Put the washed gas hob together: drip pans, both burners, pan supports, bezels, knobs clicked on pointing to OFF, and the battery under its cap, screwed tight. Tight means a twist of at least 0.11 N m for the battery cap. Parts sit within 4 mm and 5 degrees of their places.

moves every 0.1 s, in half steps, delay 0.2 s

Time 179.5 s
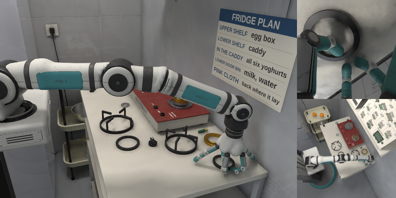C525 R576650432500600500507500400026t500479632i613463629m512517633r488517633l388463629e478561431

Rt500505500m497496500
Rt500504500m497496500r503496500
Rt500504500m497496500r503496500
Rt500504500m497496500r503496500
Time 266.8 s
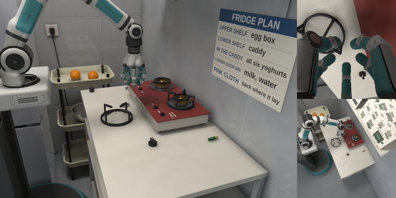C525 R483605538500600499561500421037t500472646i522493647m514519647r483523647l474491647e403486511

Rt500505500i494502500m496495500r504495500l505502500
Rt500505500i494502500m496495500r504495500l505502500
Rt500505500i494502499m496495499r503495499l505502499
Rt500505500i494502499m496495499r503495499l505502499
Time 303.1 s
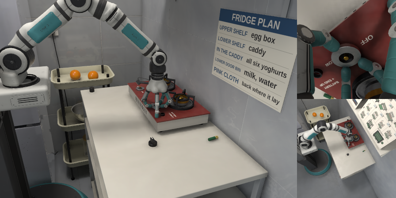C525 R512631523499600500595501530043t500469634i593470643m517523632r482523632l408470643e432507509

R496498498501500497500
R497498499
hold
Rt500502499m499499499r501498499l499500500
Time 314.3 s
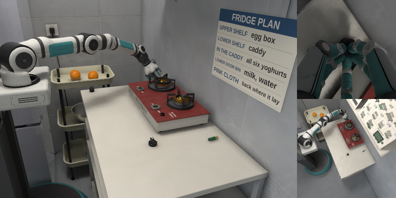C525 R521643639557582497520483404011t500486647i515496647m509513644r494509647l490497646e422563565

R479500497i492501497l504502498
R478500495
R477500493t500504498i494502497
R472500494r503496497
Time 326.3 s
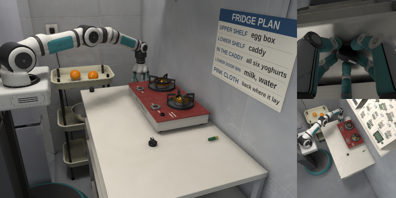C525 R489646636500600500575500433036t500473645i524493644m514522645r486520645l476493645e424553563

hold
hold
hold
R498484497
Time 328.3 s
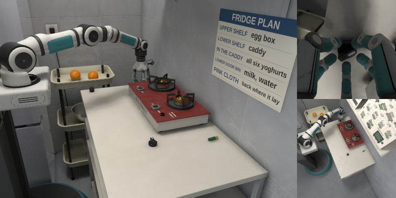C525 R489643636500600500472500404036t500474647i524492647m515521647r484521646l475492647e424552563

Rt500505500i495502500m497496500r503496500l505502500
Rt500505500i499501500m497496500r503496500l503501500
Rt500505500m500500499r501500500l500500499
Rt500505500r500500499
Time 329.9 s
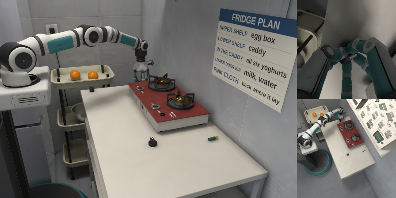C525 R489643636500600500473500404015t500495645i512494643m511517645r489517645l488494643e424552563

R499440487500496500500t500512492i486507490m489481487r511481487l513507491
R497422476500492500500i485507490
R497416457500486500500
R499424439500482500500
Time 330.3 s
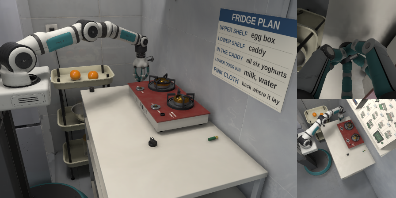C525 R489632634500600500475500403014t500495644i512494643m510517645r489517645l488494642e423542561

R500440422500476500500
R499458411500470500500
R499476404497468499500
R498488402497466499500m490480487r510480487l514507490
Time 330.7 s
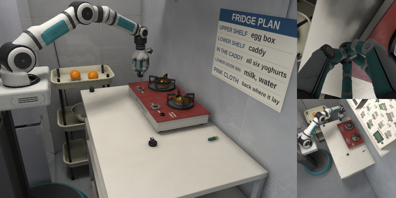C525 R489619618500600501494501400014t500495644i511494643m510517645r489517645l488494642e420520551

R499496401500466500500
R499496401500468500500
R499496404498468501500
R499498411498470501500t500511493m491480488l513507491
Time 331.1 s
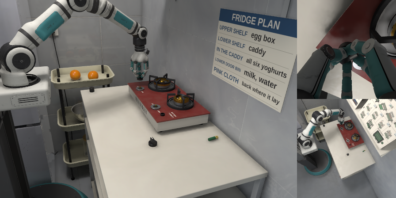C525 R489618596501600500519500402014t500495644i511494643m510517645r489517645l488494642e418507539

R498498433500478500500
R498498459500480500500
R500498481498450501500
R500498493498416501500
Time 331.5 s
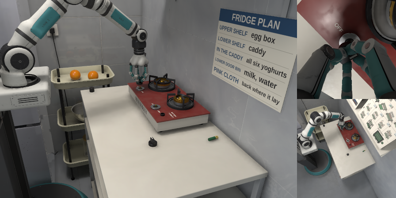C525 R488617582501600501538500408014t500495645i511494643m511517645r489517645l488494642e416501532

R499498498500402500500
R498498497500400500500
R498498497500398500500
R499496498500398500500r509480487l514507490
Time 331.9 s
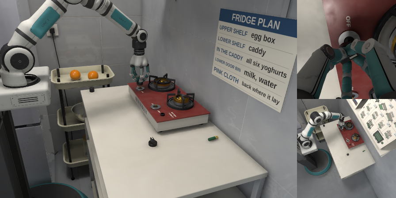C525 R488618581500600500589500454014t500495645i511494643m511517645r489517645l488494642e417501532

R499496498500400500500
R499498498500406500500
R499504498500442500500
R501510497502480499500
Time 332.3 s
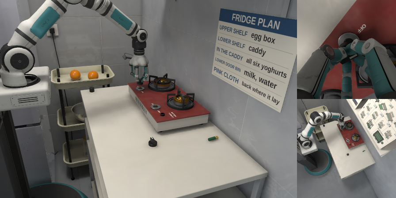C525 R488617581500600500596500528014t500494645i511494643m511517645r489516645l488494642e417501532

R501512497t500510494m492480488l514508489
R498510497
hold
R499500498
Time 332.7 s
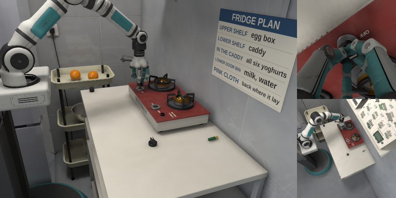C525 R489620581500600500593500537014t500494645i511494643m511517645r489516645l488494642e417502533

hold
hold
R499504498
R499510498500498500500r508479487l515508488
R499512498
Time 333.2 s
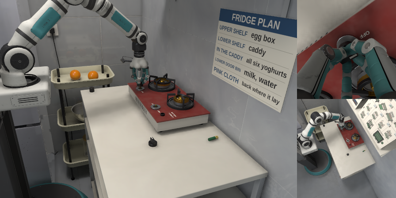C525 R489621581500600500593500536014t500494645i511494643m511517645r489516645l489494642e418502533

R499512498
R499514498
R498516497
R498516497
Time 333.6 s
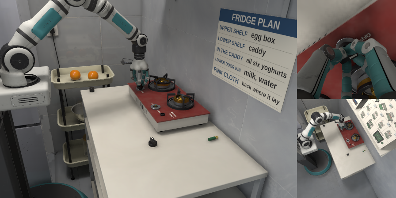C525 R489624582500600500593500537014t500494645i511494643m511516645r489516645l489493642e419504534

R498522497t500509495m493480488r508480488l515509488
R498528497t500514491m488482488r512483488l513507491
R498530497
R496530498
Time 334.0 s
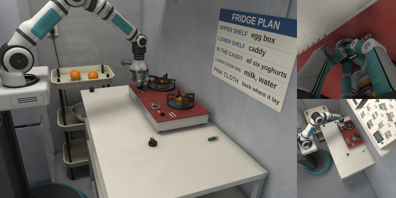C525 R489625582501600501593499537014t500494645i511494643m510516645r489516645l489493642e419504534

R499528498
R499520498
R498512497
R498502497
R498496497
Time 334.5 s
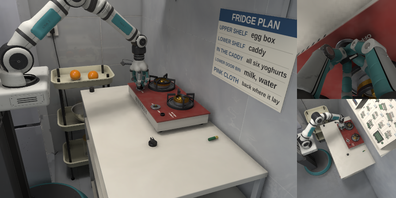C525 R489625582501600501593499537013t500495644i511494643m510517645r490516645l489494642e419504534

R498494497
hold
hold
R499494498t500507496i493504496m495490495r506490495l507504496
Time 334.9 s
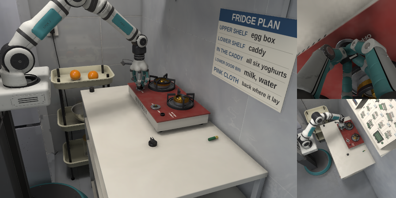C525 R489624581500600500593500537014t500495645i511494643m510517645r490517645l489494642e419504534

Rt500499500i499500500m500499500r500499500l501500500
Ri501500500m501500500r499500500l499500500
R499494498m500500499r500500499
Rt500500499i500501499m500500499r500500499l500501499
R498494497t500499499i500501499m501500499r500500499l500501499
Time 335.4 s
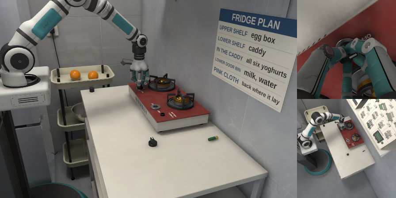C525 R489624582500600500593500537018t500492645i513493644m511519646r489518646l486492644e419504534

R498484497t500495500i504500500m503503500r497504500l496499500
R498468497t500487501i510498501m508507500r493508500l490498501
R503444493500498500500t500485502i510499502m508507501r492508501l489499503
R511426484500492500500t500492501i505500502m503502501r497501501l494501503
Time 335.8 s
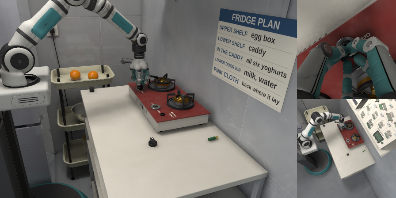C525 R489620581500600500593500537026t500488645i517492644m513521645r487521645l483492643e417502533

R525436465500482500500t500494501i505500502m502501501r498501501l494500502
R536458449500474500500t500493500i507499501m502503500r497503500l493499501
R544478439501470502500t500490500i510497500m505506500r495507500l490497500
R548492437500466500500t500489500i511497500m506509500r493509500l489497500
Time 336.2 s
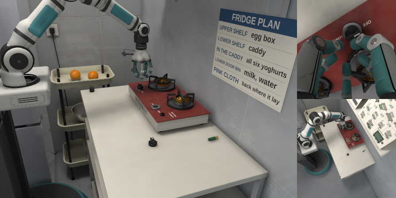C525 R494608575500600500587499549041t500476646i525492646m518525646r482525646l474491646e416498527

R548498437498466501500t500488500i512496500m507510500r493510500l488496500
R548498437500466500500t500488500i512496500m507510500r493510500l488496500
R547498435499466498500t500488500i512496500m507510500r493510500l488496500
R547498435499466498500t500489500i512496500m507510500r493510500l488496500
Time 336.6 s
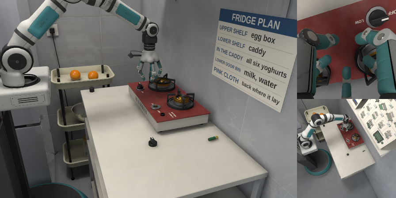C525 R505607561499600501572500570068t500462646i538488646m525535646r474536646l461487646e421500522

R548498437500466500500t500489500i511496500m507510500r493510500l489496500
R549500436500468500500t500489500i511496500m508510500r493510500l489496500
R548500437499468498500t500489500i511496500m508510500r493510500l489496500
R548498437499466498500t500488500i512496500m507510500r493510500l488496500
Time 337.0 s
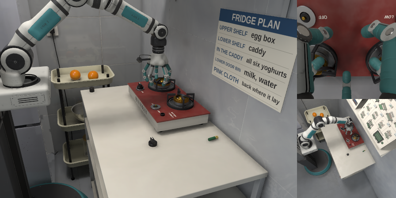C525 R516607547499600500551500586095t500448646i551483646m533547647r466547646l448483646e427504517

R548496437500466500500t500488500i512496500m507510500r493510500l488496500
R546500438500466500500t500488500i512496500m507510500r493509500l488496500
R544504439499468498500t500489500i511497500m507509500r493509500l489497500
R540506444499472498500t500489500i511497500m507509500r493509500l489497500
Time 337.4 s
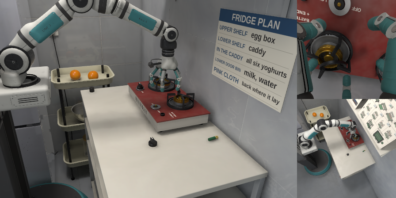C525 R526607533499600500527500596124t500434647i565479646m542558647r458559647l434478647e433509512

R529512460500480500500t500489500i511497500m507509500r493510500l489497500
R516516476500488500500r495506500
R505510490i503499500m502502500r498502500l497499500
Ri499500500m499499500l501500500
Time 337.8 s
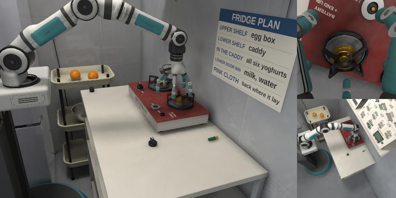C525 R533610524499600500511500599152t500421647i578475647m551570647r449570647l421474647e438515509

Rm498498500r501498500l503501500
Rm498498500r502498500
Rm498498500r502498500
Rm499498500r502498500
Rm499498500r501498500
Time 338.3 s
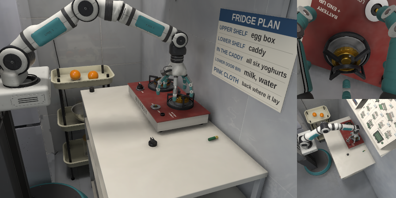C525 R533610524500600500511500599147t500419647i577475647m548566647r452567647l423475647e438515509

R498500501r501498500
hold
R497498499
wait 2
R499508498
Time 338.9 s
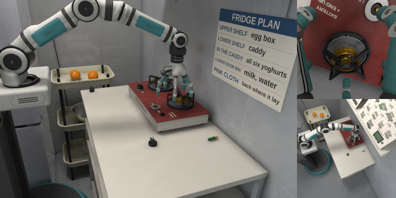C525 R533610524500600500511500599145t500419647i577475647m547565647r453565647l423475647e438515509

R500518500
R498524501
R498524501
R497520499
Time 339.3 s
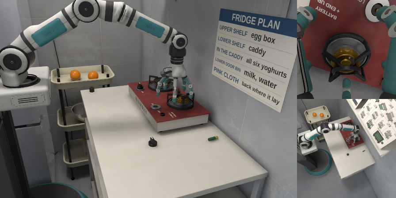C525 R533613524499600500511500599145t500419647i577475647m547565647r453565647l423475647e439516509

R497512495
R496506493
R493502493
R493500493
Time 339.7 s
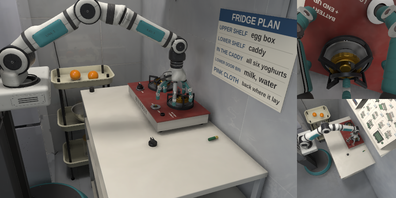C525 R533617524499600500511500599145t500419647i577475647m547565647r453565647l423475647e439517509

R493500493
R493502493500498500500
R493502493
R493500493
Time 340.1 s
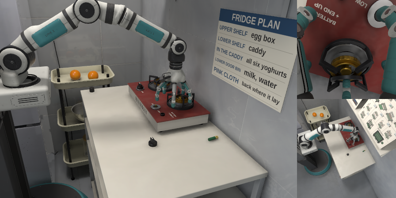C525 R532618523500600500511500599146t500419647i577475647m547565647r452566647l423475647e439516508

R495498492
R495498492
R493498493
R493498493
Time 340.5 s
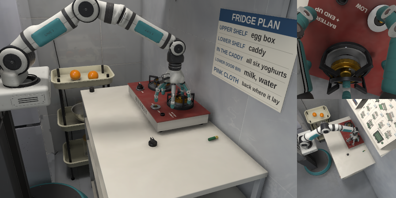C525 R531618521500600500510500600146t500419647i577475647m547565647r452566647l423475647e438515508

R493498493
R493498493
R496498493
R497498495
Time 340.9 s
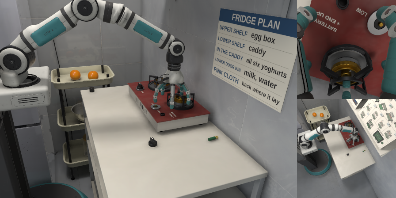C525 R530618520500600500510500600146t500419647i577475647m547565647r452566647l423475647e438514507

hold
hold
hold
hold
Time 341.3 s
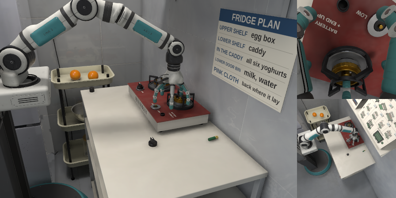C525 R530618519500600500510500600146t500419647i577475647m547565647r452566647l423475647e437514507

R500494500
R500490500
R498488501
R497488499
R499490498
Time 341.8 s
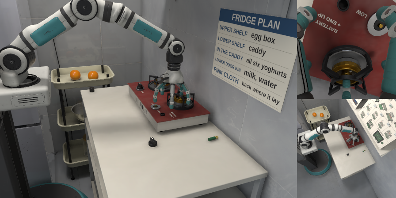C525 R530617519499600500510500600146t500419647i577475647m547565647r452566647l423475647e437514507

R498494497
R497498495
R494502494
R494502494
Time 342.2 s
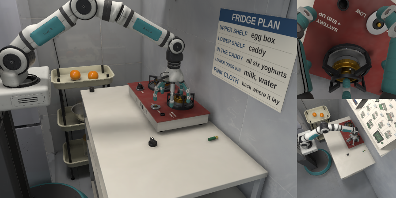C525 R530616519499600500510500600146t500419647i577475647m547565647r452566647l423475647e437513507

R494502494
R494504494
R494502494
R496500493
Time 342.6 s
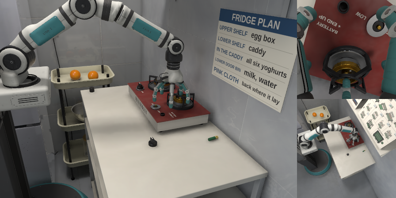C525 R529617518500600500510500600146t500419647i577475647m547565647r452566647l423475647e436512506

R495500492
R493502493
R493500493
R494498494
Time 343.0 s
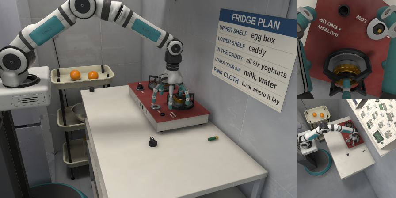C525 R528617517500600500510500600146t500419647i577475647m547565647r452566647l423475647e436512506

R494500494
R493500493
R493500493
R494500494r501499500
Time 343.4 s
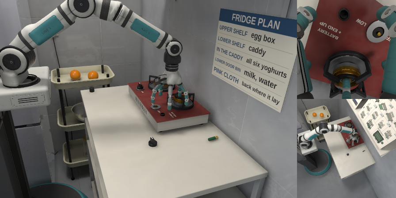C525 R527618516500600500510500600146t500419647i577475647m547565647r452566647l423475647e435511505

R497498495
R497498495
hold
hold
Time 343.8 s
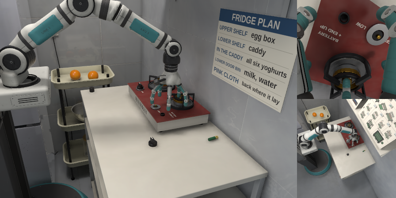C525 R526618515500600500510500600145t500419647i577475647m547565647r453565647l423475647e435510505

hold
hold
R498482501500502500500t500498500i502499500m501502500r498502500l498499500
R504466507500504500500
R525464532502514499500t500498500
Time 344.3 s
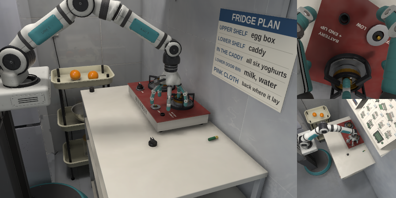C525 R526617515499600500511500599146t500419647i577475647m548566647r453565647l423475647e435510505

R545472557502524499500
R557484573500530500500
R558494574500530500500
R544498559499524498500
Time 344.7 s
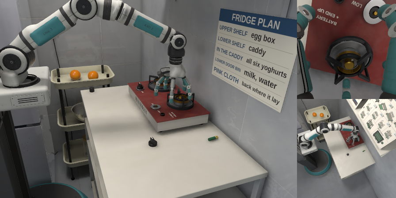C525 R535611526500600500527500596150t500417647i579474646m549567647r451567647l421474647e439518510

R528498537501516497500
R511496514
R501498502
hold
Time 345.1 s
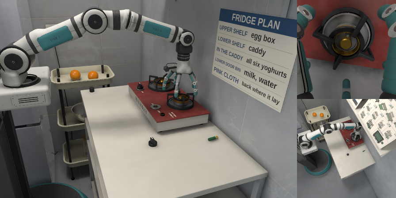C525 R543611535500600500539500592150t500417647i579474647m549567647r451567647l421474647e444528514

R499498498500500500500
hold
hold
R499510498
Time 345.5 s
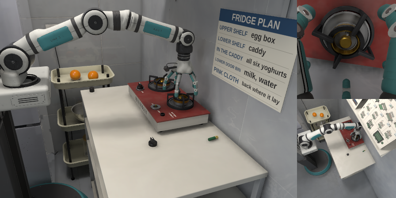C525 R543611535500600500539500592150t500417647i579474647m549567647r451567647l421474647e445529514

R499526498500498500500
R499550498
R499566498500498500500
R497560499
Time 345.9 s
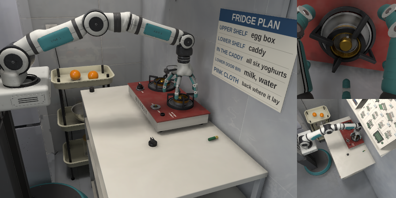C525 R543617535500600500538500592150t500417647i579474647m549567647r451567647l421474647e446531514

R497544499
R497530499502500499500
R496522498t500503500i498501500m500499500r501499500l502501500
R498510497t500506500i495502500m498497500r503496500l505502500
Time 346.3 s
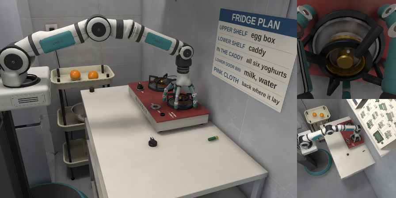C525 R543628535500600500537500593150t500417647i579474647m549567647r451567647l421474647e447536515

R499502498
Ri495502500m497497500r503496500l505502500
Ri495502500m497496500r503496500l505502500
Rt500502500i494502500r503496500l505502500
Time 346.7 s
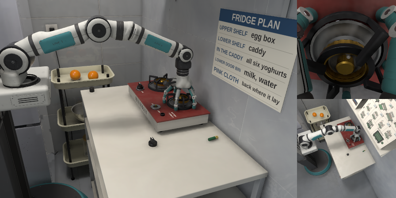C525 R543629535500600500538500593140t500422647i574476646m546564647r454562647l426476646e447536515

Rt500502500i494502500m497496500r503496500l505502500
Rt500503500i494502500m497496500r501500500l501500500
Rt500504500i499500500m497496500
Rt500499500m497495500
Rt500500501i496501501m499498501r502498501l503501501
Rt500509502i483505502m492488502r510487502l516505502
R499502498500506500500t500520502i470510501m483477501r518476501l529509501
R499502498500514500500t500527500i461513497m477468498r523468498l538512498
R497502499500522500500m477470498
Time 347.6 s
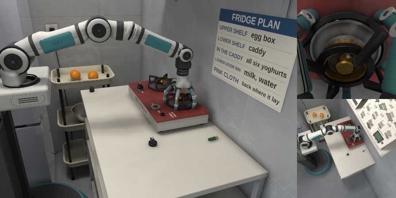C525 R543629535500600500538500592134t500424647i571477646m544560647r456560647l428477646e448536515

R496502498498532501500
R496502498498538501500
R499502498500538500500
R499502498498538501500
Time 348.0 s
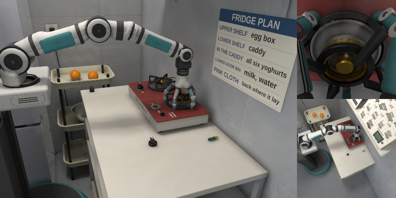C525 R543629535500600500555500584132t500426647i570477646m544559647r457560647l429478647e447536515

R498502497498536501500
R496502498500528500500
R498504497499518503500
R497504499499510503500
